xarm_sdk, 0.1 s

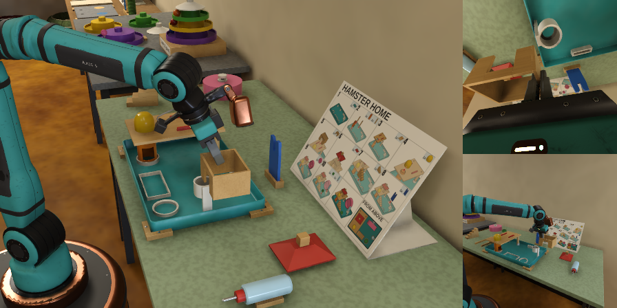R 387 -488 185, 35 -15 -93, 38 93 -1, 4. Base. Camera -215 -1269 739, 56 68 -48, 77 -64 0
arm.set_servo_cartesian([387.3, -487.8, 184.7, -179.6, 22.2, 158.0])
arm.set_gripper_position(33)
base.move(0.0, 0.0, 0.0)

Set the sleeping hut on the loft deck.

arm.set_servo_cartesian([413.6, -422.4, 199.1, -180.2, 22.3, 158.3])
arm.set_gripper_position(1)
base.move(-0.3, 0.0, 0.0)
